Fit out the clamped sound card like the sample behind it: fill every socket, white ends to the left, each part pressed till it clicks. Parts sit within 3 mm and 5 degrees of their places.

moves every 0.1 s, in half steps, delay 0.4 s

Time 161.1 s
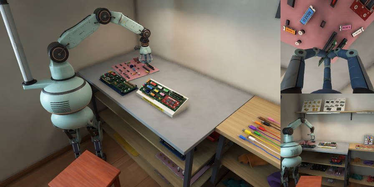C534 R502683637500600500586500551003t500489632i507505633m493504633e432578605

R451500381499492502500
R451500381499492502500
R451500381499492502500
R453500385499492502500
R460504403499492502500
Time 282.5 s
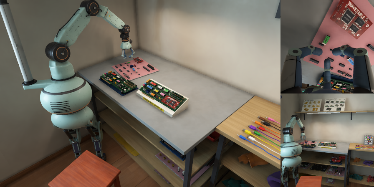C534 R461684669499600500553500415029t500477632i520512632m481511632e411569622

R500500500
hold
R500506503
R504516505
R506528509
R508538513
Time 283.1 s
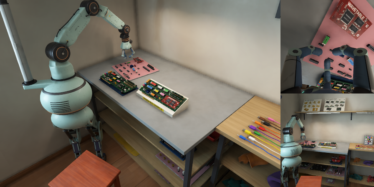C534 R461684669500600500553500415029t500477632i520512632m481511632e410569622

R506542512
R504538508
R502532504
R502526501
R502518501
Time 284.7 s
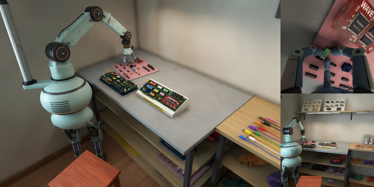C534 R463699673500600500553500415022t500482633i517510633m484510632e415580626

Rt500502499i498498499m502499499
Ri498499499
hold
hold
R500486500
R500468500
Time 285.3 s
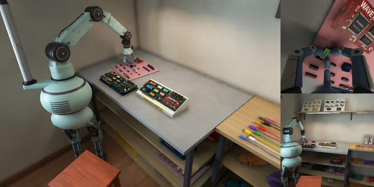C534 R463699673500600500553500415020t500481632i515509632m485509632e415580626

R498448499
R499434494500502500500
R498434479499510502500
R495442456499522502500
R489462427500538500500
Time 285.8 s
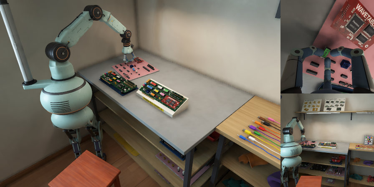C534 R463694673500600500553500415019t500481632i514509632m486509632e414578626

R486482402500550500500
R485494386499558502500
R484498378497562500500
R482500374498564499500t500502499i500498499m500498500
R481500378500564500500
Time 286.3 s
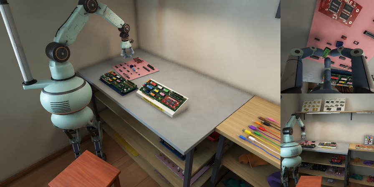C534 R461680660500600501533501406019t500481632i514509632m486509632e410564618

R482500377499564502500
R484500378497562500500i499499499m501499499
R483500375497564500500
R483500382499560502500
R487502398499552502500
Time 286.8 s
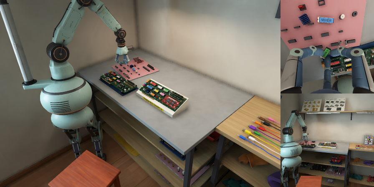C534 R457680627500600501475501403019t500481633i514509632m486509632e407550603

R490504420497540500500
R493506450497526500500
R497504478498512499500
R499502492
R501500498497502500500
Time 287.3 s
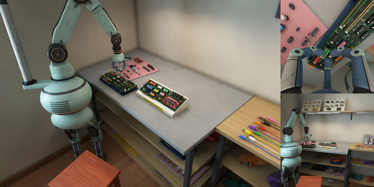C534 R452680596500600501428501431018t500481633i514509632m486509632e407544589

hold
R500500500500500500500
hold
R500500500
R502502501
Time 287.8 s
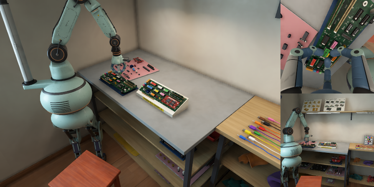C534 R452680590500600500421500438018t500481633i514509632m486509632e407543586

R504512501500498500500
R507522498
R512532497500498500500
R514536495500496500500
R511536496
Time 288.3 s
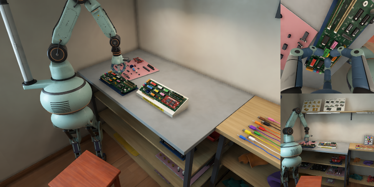C534 R452681590500600500421500438018t500481633i514509632m486509632e407543586

R507530498
R503524500
R503516500
R500512500
R500508500
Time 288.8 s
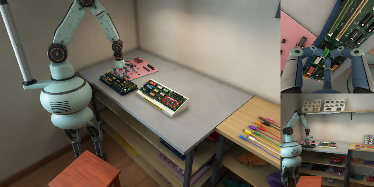C534 R455690589500600500423500436018t500481633i514509632m486509632e415549587

R500506500
R500506500
hold
hold
R498508499t500503499i498497498m502497498
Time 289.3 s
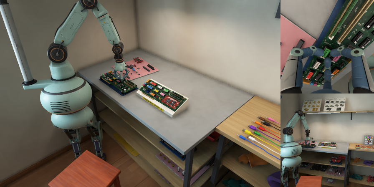C534 R455694589500600500423500436018t500481632i514509632m486509632e419552588

R498512499t500507497i492494495m507494495
R498516499t500511495i487490490m512490490
R497520500t500512494i486488488m514488488
R497524500t500512495i490487490m510488490
R498524499i491488491m509488491
hold
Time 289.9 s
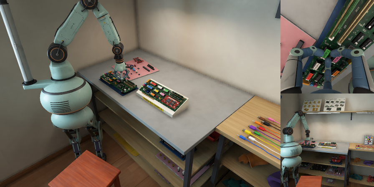C534 R455695589501600500423500436017t500482631i512510631m488510631e419552589

R497522498
hold
hold
R497516498t500506498i496494496m504494496
R497510498t500500499i499500500m501500500
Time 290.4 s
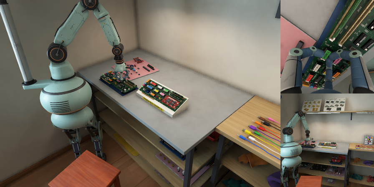C534 R456696590501600500423501436013t500483628i506511628m493511628e420553589

R497506498t500498500i502501500m498501500
R498498499t500497500i503502500m497502500
R497486500
R497472500
R500458500500498500500t500501502i506501502m494501502
R502454501500496500500t500500503i508500503m493500503
R502464504500482500500t500499503i508499504m493499503
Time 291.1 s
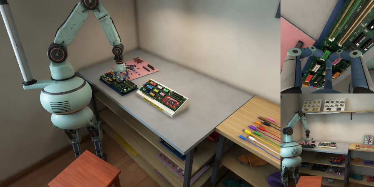C534 R455696589500600500423500436015t500481628i507511628m491511628e420553589

R505480506500464500500m496499503
R512492514502440501500i503499502m497499502
R514498521500416503500t500499501
R515502524500402500500
R515502526500398500500
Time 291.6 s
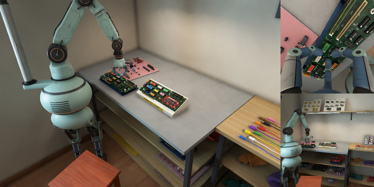C534 R455686590500600500427500431024t500479631i516512631m484512631e413547587

R516500525500394500500
R516500525502392501500
R516500525502394501500
R516500525500394500500
R516500525501394498500
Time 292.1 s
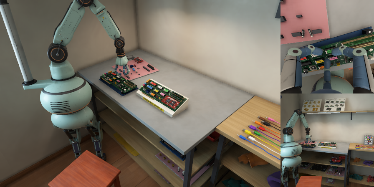C534 R459685595500600500496500400027t500478632i518511632m481511633e414548589

R515500526502398501500
R513500522502412501500
R511502516500430500500
R506500509500456500500
R504500505500478500500
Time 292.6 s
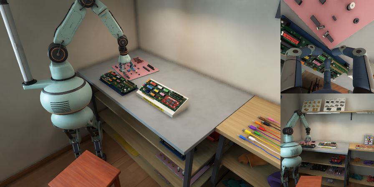C534 R463685602500600500583500444027t500478633i518511632m481511633e415550592

hold
R500500500500498500500
hold
hold
Rt500497505
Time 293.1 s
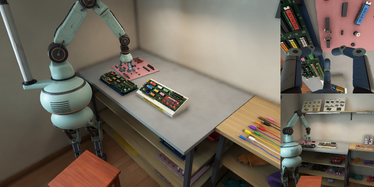C534 R466685606500600500600500496027t500478633i518511632m481511633e416552594

hold
Rt500498504
Rt500499502
Rt500499502
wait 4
R499510502
R498522506
R497530508500498500500
R497536508
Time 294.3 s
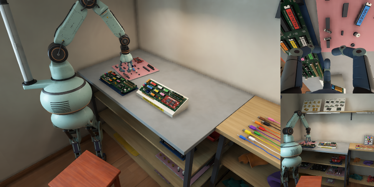C534 R466685606500600500600500497030t500474639i518511632m481511633e416552594

R495536506
R496534505
R499526502
R500520500
R500512500
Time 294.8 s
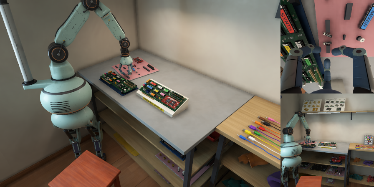C534 R465692608500600500600500498030t500474639i518511632m481511633e419555596

R500506500
R503502502
R508500506
R508500509
R510500510
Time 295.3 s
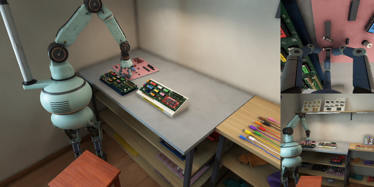C534 R465698608500600500600500498030t500474639i518511632m481511633e422560598

R510500507
R510500507
hold
hold
R500494497
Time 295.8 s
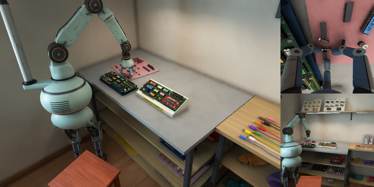C534 R467698610500600500600500498030t500474639i518511632m481511633e423561599

R498488496
R498478499
R500468500
R500456500500498500500
R500450500500496500500
